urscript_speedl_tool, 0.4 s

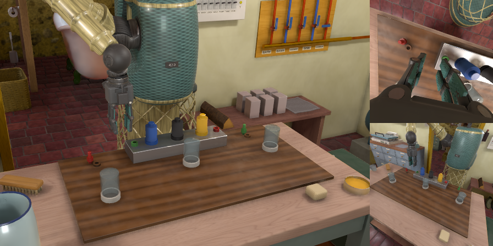R -195 587 1225, 1 100 0, 91 -1 42, 36. Camera 731, 1 42 91, 100 -3 0

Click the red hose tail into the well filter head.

speedl(in_tool([0.011, -0.200, 0.101, 0.00, 0.00, 0.00]), a=5)
rq_move(174)
